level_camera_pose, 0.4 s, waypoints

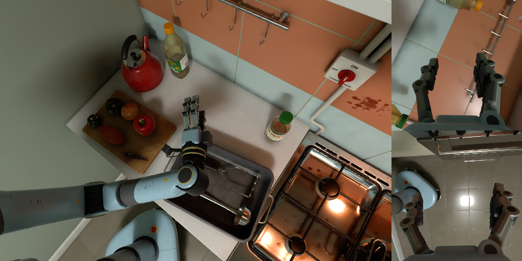R 51 720 -447, 18 95 25, 79 1 -62, 104. L -54 574 292, 4 18 98, -33 -92 19, 62. Camera 846, -9 93 35, 99 10 0
R513680138518595525579501438104 L487644323504518598467408519062

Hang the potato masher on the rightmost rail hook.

L488653317482529594440421513057
